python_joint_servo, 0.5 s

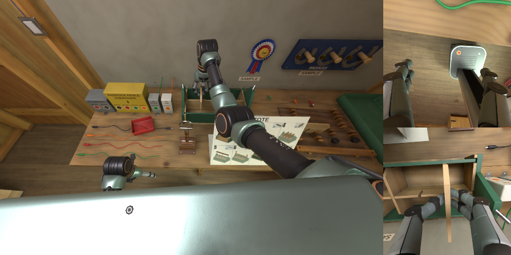R joints 53 -15 52 -7 -107 -75, 643 -89 212, -1 4 -100, 9 100 3, 3, tips 0 -10 145, 12 10 146, -12 10 146. L joints -31 6 128 5 -96 94, 251 255 28, 0 0 -100, 0 -100 0, 126, tips 0 75 145, 12 -74 147, -12 -74 147. Torso joints 837. Base. Camera 120 -3 742, 50 -3 -87, -6 -100 0
right.servo_j([0.932, -0.263, 0.914, -0.124, -1.860, -1.305])
right.gripper.move(0.003)
right.move_thumb(0.000, -0.010, 0.145)
right.move_index(0.012, 0.010, 0.146)
right.move_middle(-0.012, 0.010, 0.146)
left.servo_j([-0.538, 0.110, 2.226, 0.093, -1.682, 1.637])
left.gripper.move(0.126)
left.move_thumb(0.000, 0.075, 0.145)
left.move_index(0.012, -0.074, 0.147)
left.move_middle(-0.012, -0.074, 0.147)
torso.move(0.837)
base.move(0.000, 0.000, 0.000)

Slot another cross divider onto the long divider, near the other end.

right.servo_j([0.928, -0.247, 0.894, -0.095, -1.841, -1.307])
right.gripper.move(0.000)
right.move_thumb(0.000, 0.010, 0.133)
right.move_index(0.012, -0.006, 0.138)
right.move_middle(-0.012, -0.008, 0.137)
